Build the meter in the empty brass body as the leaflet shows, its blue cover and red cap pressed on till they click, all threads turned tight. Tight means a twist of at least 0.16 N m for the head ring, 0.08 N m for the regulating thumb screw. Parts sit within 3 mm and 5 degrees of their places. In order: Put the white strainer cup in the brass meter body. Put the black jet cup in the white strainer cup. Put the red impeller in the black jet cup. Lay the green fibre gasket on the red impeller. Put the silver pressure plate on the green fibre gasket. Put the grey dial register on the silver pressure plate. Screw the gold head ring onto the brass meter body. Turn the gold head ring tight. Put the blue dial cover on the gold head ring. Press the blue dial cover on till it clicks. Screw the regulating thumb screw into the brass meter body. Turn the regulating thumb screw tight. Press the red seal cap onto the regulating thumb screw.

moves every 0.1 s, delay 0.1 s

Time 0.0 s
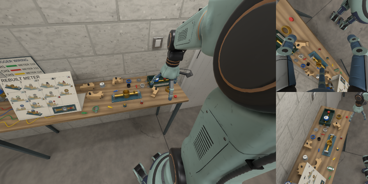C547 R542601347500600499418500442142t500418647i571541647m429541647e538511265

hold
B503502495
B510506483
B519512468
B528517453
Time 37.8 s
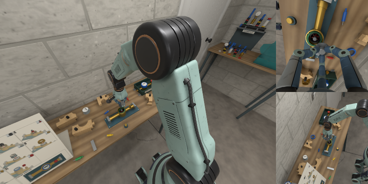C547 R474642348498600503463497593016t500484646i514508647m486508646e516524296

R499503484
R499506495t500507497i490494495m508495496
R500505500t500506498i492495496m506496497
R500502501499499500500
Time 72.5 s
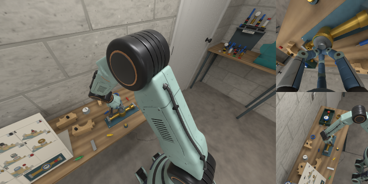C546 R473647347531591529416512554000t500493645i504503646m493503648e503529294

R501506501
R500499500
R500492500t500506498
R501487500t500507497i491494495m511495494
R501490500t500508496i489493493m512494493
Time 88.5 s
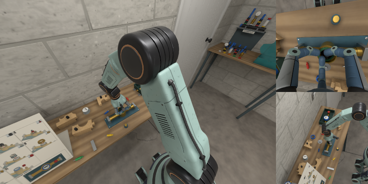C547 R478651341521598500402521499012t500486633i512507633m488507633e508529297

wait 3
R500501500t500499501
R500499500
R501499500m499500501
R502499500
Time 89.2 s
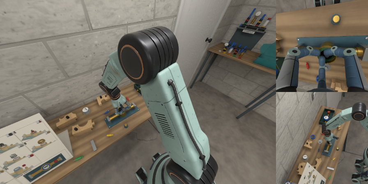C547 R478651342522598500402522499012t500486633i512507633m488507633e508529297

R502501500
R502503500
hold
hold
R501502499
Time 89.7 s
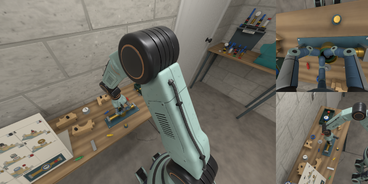C547 R478651341521598501402521499012t500485633i512507632m488507632e508529297

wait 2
R500501499
Ri501500501m500501501
R499501499
hold
R499502500i501501501
R500502500
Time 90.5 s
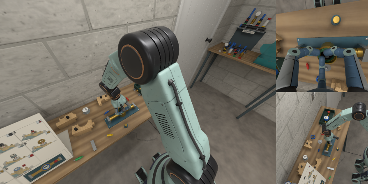C547 R478651341522598500402522499012t500485633i512506632m488507632e508529297

Ri502502501
Rt500501500
hold
Ri502502502m500499500
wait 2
R500501501i497499502m504497500
Ri497499501
R501501501i496498501m505497500
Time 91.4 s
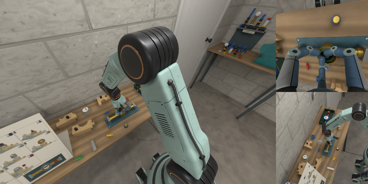C547 R478651341521598500402521499009t500485633i510506632m490505633e508529298

Ri496498501m505497500
R501500501m505497500
Ri496498501
R501500500t500504498i496498497m505497496
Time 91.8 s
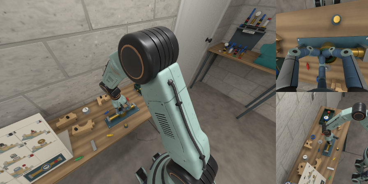C547 R478651342521598500402521499004t500486633i508504633m494504634e508529298

Rt500511493i487493489m513492488
Rt500516489i481489481m519489480
Rm519488480
Rt500512491i486491486m515490485
hold
Rt500512492
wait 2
R501500500
R503500500
hold
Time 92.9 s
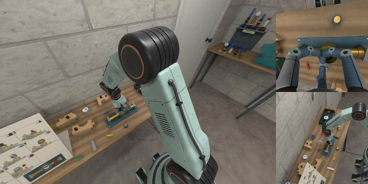C547 R479651342521598500402521499002t500488633i506505633m495505633e508529298

Rt500513490i484489484m517488483
Rt500514489i482488482m518487481
Rt500516487i480487479m520486478
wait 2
R501499500
hold
R501498500
R501497500
R501496500
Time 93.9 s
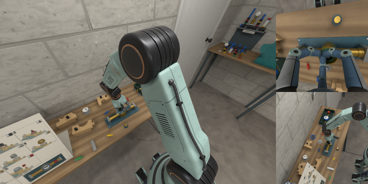C547 R479651342522598500402522499002t500488633i506505633m496505633e509528297

hold
R500498500t500515489i482487482m519487481
Rt500512491i485490486m515489485
hold
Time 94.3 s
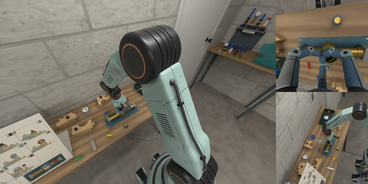C547 R479650342522598500402522499001t500488633i506505633m496505633e509528297

hold
R499500500
R498501500
R498501500
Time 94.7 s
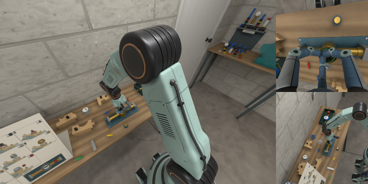C547 R479650342522598500402522499001t500488633i506505633m495505633e509528297

R498501500
R499502500
R500502500
hold
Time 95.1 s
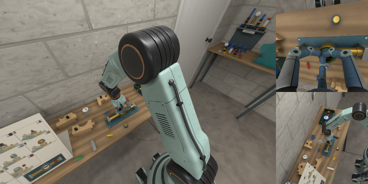C547 R478650342522598500402522499001t500488633i506505633m496505633e508528297

hold
hold
R500501500
hold
hold
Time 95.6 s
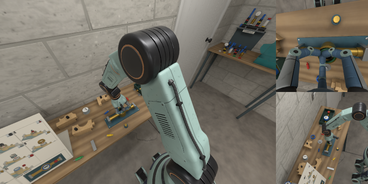C547 R478651342522598500402522499001t500488633i506505633m496504633e508529297

hold
Rt500511492i487491488m513490487
Rt500506495i495495494m505495493
Rt500500498i504501498m495501498
Rt500498499i507503500m492503500
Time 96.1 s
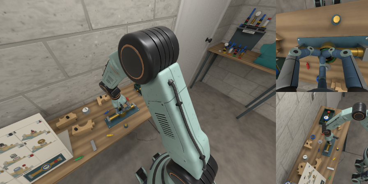C547 R478651342522598500402522499002t500487633i506505632m495504632e508529297

Rt500498500
Rt500498501
hold
hold
hold
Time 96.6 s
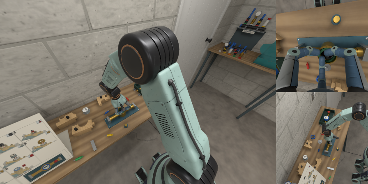C547 R478651342522598500402522499013t500485633i513508632m488507633e508529297

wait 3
R499500500
hold
R499500500
R499500500
R499500500
hold
hold
R499500500
hold
R499500500
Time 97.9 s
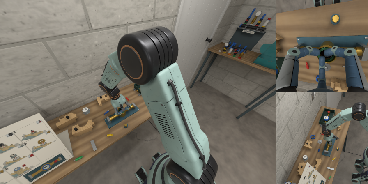C547 R477651342522598500402522499013t500485633i513508632m488507633e508529297

R499499500
hold
hold
hold
Rt500498500i502501500m498501500
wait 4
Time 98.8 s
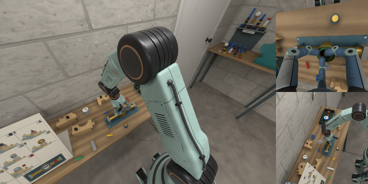C547 R477651342522598500402522499017t500483633i514509632m486508633e508529297

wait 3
R499500500
hold
R499500500
R499500500
R499500499
hold
